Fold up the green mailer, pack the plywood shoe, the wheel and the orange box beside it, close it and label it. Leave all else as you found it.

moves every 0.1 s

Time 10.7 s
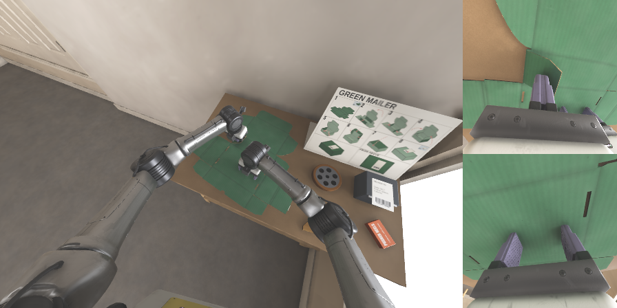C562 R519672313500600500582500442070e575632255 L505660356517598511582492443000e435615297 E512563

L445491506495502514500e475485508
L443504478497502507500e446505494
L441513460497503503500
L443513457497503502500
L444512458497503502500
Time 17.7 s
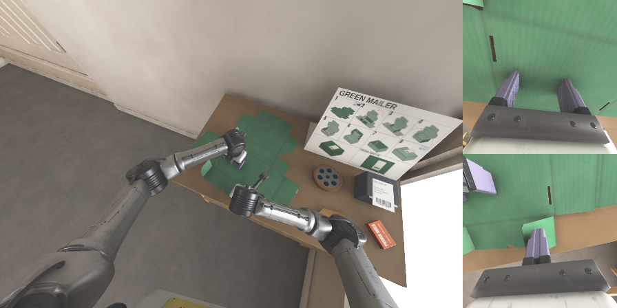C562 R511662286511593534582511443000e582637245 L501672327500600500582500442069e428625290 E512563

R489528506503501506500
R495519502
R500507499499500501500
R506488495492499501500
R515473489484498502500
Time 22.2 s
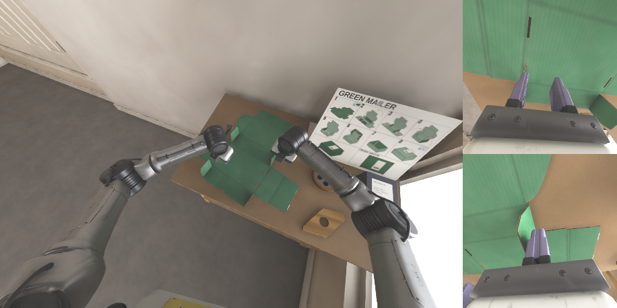C562 R553656323502600504581501442000e600614255 L487655325509599513582500443041e407621288 E512563

R502483506479500513500 L458483481515500489500
R499490511480500513500 L462494474518500488500
R499499511481500513500 L467505466519500487500
R500504511482500513500 L473509464518500487500e446497453
R499505514482500512500 L483507476511500492500
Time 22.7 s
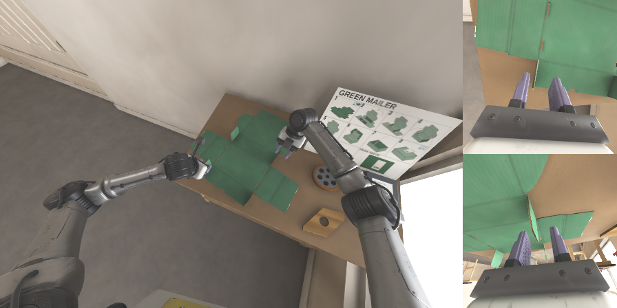C562 R554652328478593470581500442036e591609265 L468652311529586541582500443036e377620269 E512563

R499505515483500511500 L493502492504501497500
R500502511489500507500
L501501501500500500500
L501502498
hold
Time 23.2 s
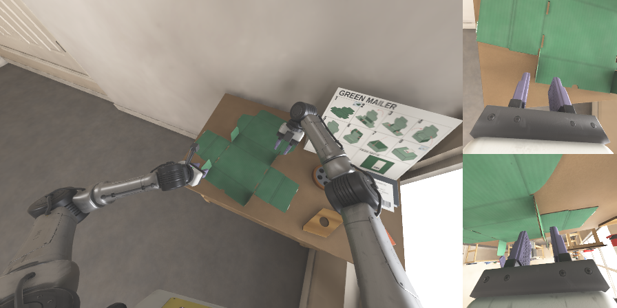C562 R553653331469584455582500442036e580605272 L467653308532584544582500442036e373619266 E512563

hold
hold
R501501501 L500500501
hold
L500500501
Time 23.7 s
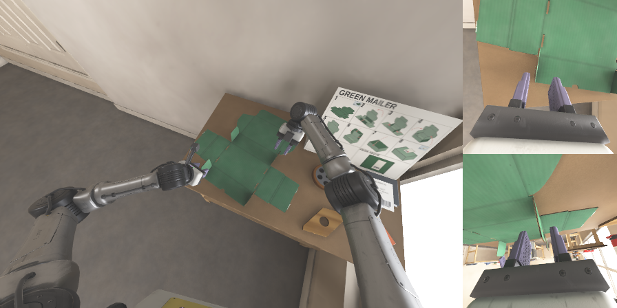C562 R554653332469584455582499442036e580605272 L467653309532584544582500442036e373619266 E512563

hold
hold
hold
R495511495 L502506504
R490522490501501501476 L504513508
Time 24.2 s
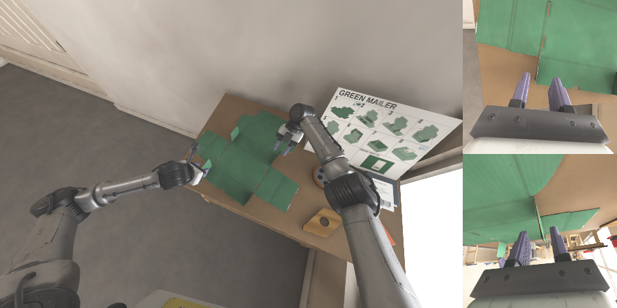C562 R552656331469584455581499442036e580606271 L467654310532584544582500442036e374620266 E512563

R489526487 L505516510
R492521489 L505516510500501500477
R493518491 L506517511
R494517492500500500470e502508495 L507518511
R496511494 L507518509
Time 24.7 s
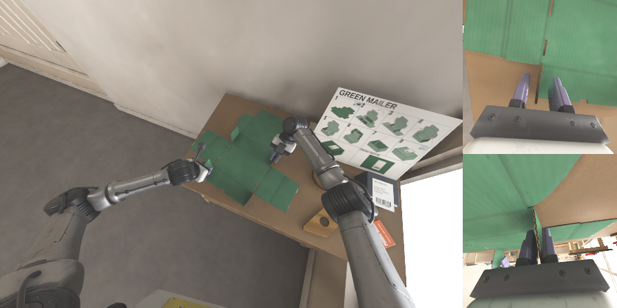C562 R548666326468584456581501441012e580614267 L470662315532584544581500441035e378624267 E512563

L507517508
L504510506
L501504502
hold
L499501500500500500487
L500500500
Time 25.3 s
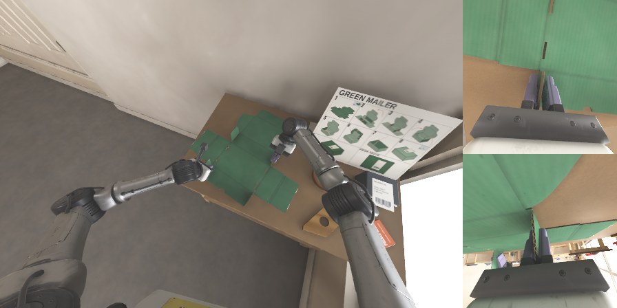C562 R548666325468584456581500441003e581614267 L472667317532584544581500441013e381626267 E512563

hold
hold
hold
hold
R499500499503500498500 L501500500496500503500
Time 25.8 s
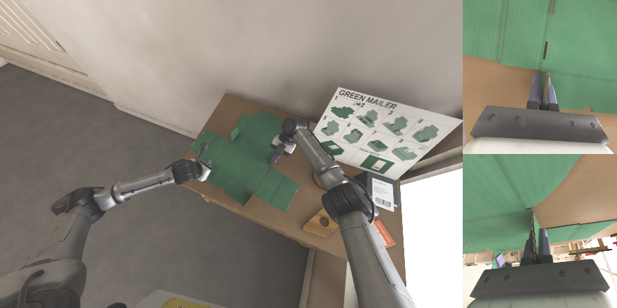C562 R548666325468584456581500441003e581614267 L472667317532584544581500442003e381626267 E512563

R498499498510500493500 L502498502490500507500
R498498497515500490500 L503498503485500510500
R497498496517500489500 L503498503484500511500
R497500496516500488500 L503500503483500512500
R497502496517500488500 L504502503483500512500
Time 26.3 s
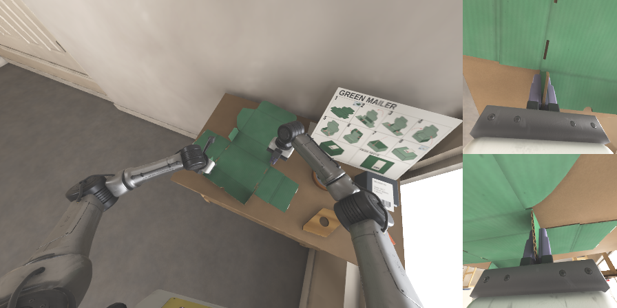C562 R547665324485597479581500441003e590616261 L473665319515597521581500441003e389624277 E512563

R497504495517499488500 L504504503483500512500
R497506495518499488500 L504506503483499512500
R497507496514500491511 L503508502486500509512
R498508497508500495500 L502509501492500505500
L501509499
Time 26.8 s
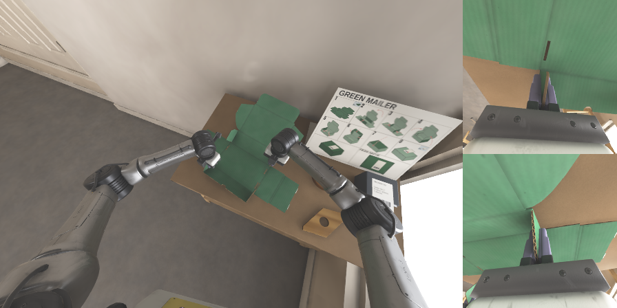C562 R546665322499600499581500441003e594617257 L474664321500600500581500441003e400622285 E512563

hold
hold
hold
R496507489500499500518 L503508502499500500517
R489507480 L510508512
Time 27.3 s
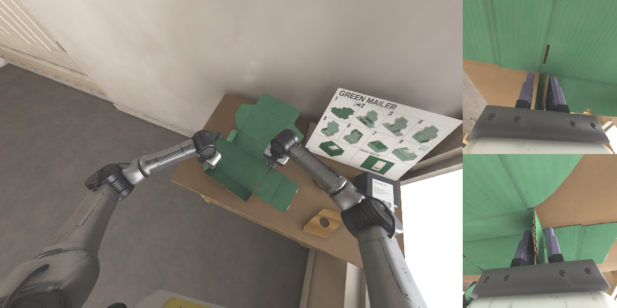C562 R545665322499600501581501441022e595618256 L475665321501600500581500441023e401622285 E512563

R484510473 L515510519
R483513471e501509492 L516514521
R484515472499500499500 L515515519
R485515475 L514514517
R486515477 L513514517
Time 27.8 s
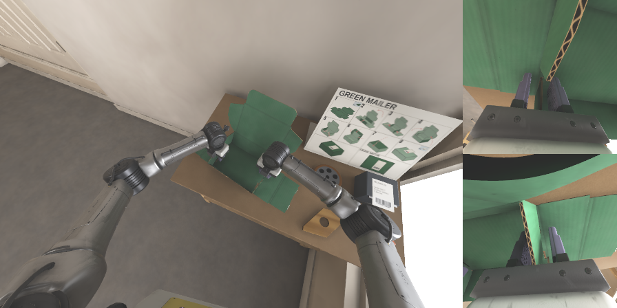C562 R537668310500600501581501442032e595622252 L483668334500600499581499441032e413622290 E512563

R486515477 L513515516
R490502482499500500494 L509514511501500500469
R496477489 L505510505
R502454495499500500468
R507446496
